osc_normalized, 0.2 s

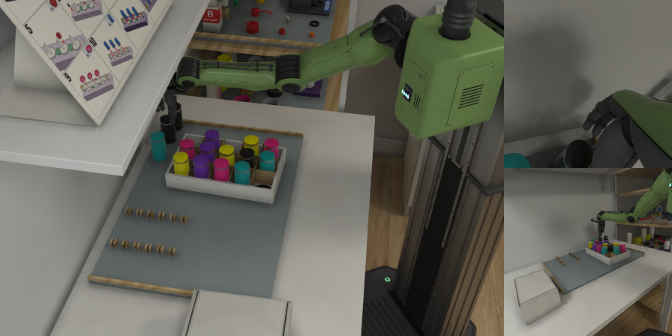R 569 -586 117, 8 2 -100, 23 -97 0, 59, tips 15 10 125, 24 84 126, 6 84 126, -10 40 66. Base. Camera 940 984 1293, -29 -69 -66, -92 38 0

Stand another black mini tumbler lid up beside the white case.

[0.000, -0.006, -0.054, 0.000, 0.000, 0.007, -0.02, 0.000, 0.015, 0.000, 0.000, -0.016, 0.000, 0.000, -0.016, 0.000, 0.000, 0.000, 0.000, 0.000, 0.000, 0.000]
